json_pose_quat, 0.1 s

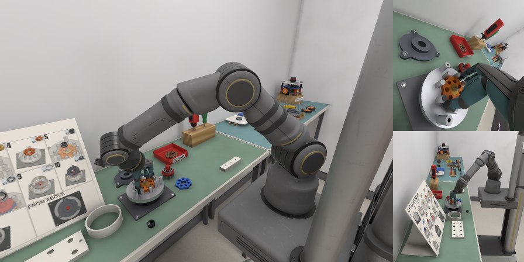R 408 275 56, 0 0 -100, 43 -90 0, 38, tips 13 4 105, 13 72 105, 6 38 53. Base. Camera -71 489 453, 67 -63 -39, -68 -73 -1
{"arm": {"position": [0.408, 0.275, 0.056], "rotation": [0.000, 0.976, 0.220, 0.000], "gripper": 0.038, "thumb": [0.013, 0.004, 0.105], "index": [0.013, 0.072, 0.105], "middle": [0.006, 0.038, 0.053]}, "base": [0.000, 0.000, 0.000]}

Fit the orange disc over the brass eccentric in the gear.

{"arm": {"gripper": 0.042, "thumb": [0.013, 0.000, 0.105], "index": [0.013, 0.076, 0.105], "middle": [0.006, 0.037, 0.054]}}
